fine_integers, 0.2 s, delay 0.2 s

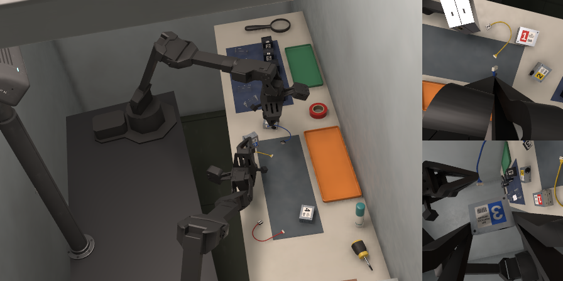R 366 124 145, 33 94 -3, 1 -4 -100, 49. L 454 175 164, -2 -1 -100, 17 99 -1, 0. Camera 203 -1044 1449, 3 68 -73, 97 -19 -14
36593,12377,14476,-15891,2566,-2802,4881,45394,17516,16420,-2659,-31070,120,0

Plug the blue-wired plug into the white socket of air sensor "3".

35925,15021,14048,-14330,2885,-1639,3881,44606,18587,16304,4628,-30768,130,0
